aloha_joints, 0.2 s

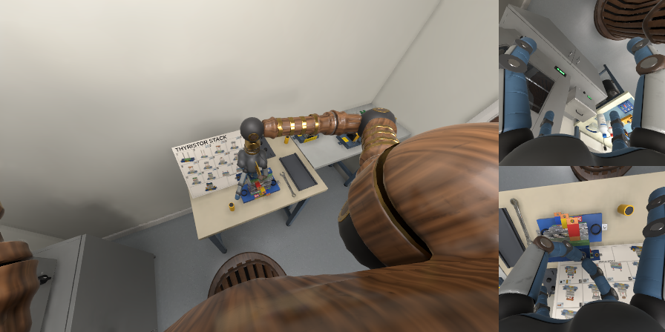R joints 58 75 -103 131 72 -91 36, 484 -198 180, -3 -1 -100, 78 63 -3, 7, tips 0 -13 163, 135 0 166, 0 13 162, -135 0 166. L joints 7 110 60 143 -126 -90 -66, 128 526 514, 0 0 -100, 0 -100 0, 195, tips 0 110 179, 110 0 179, 0 -110 179, -110 0 179. Torso joints 481. Base. Head -22 55. Camera 102 -27 854, 53 -22 -82, -38 -93 0
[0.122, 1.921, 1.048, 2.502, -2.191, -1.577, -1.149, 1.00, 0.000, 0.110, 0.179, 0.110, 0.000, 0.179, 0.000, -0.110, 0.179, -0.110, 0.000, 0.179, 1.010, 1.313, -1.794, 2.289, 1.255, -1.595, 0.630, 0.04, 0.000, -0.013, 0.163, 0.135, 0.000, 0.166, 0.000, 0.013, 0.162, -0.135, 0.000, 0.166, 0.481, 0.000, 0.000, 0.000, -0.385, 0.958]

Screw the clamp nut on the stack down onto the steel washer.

[0.121, 1.920, 1.048, 2.502, -2.190, -1.578, -1.148, 1.00, 0.000, 0.110, 0.179, 0.110, 0.000, 0.179, 0.000, -0.110, 0.179, -0.110, 0.000, 0.179, 1.030, 1.250, -1.770, 2.290, 1.221, -1.646, 1.040, 0.00, 0.000, -0.010, 0.161, 0.136, 0.000, 0.166, -0.001, 0.009, 0.160, -0.135, 0.000, 0.167, 0.481, 0.000, 0.000, 0.000, -0.383, 0.959]
